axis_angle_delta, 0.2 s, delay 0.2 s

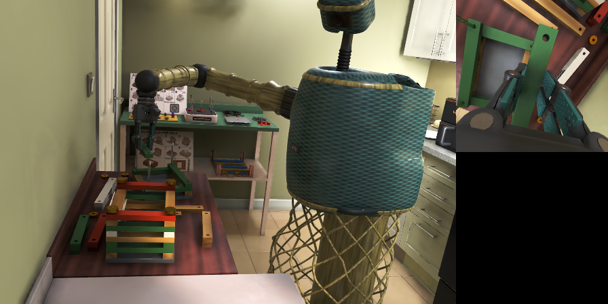R 683 -265 197, 6 18 -98, 100 2 6, 27. Base. Camera 990 1166 626, -40 -87 -29, -92 39 9

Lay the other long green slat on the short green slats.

position: -0.5 0.0 -1.9; rotation: -0.13 0.89 0.43 0.2; gripper: 0.0
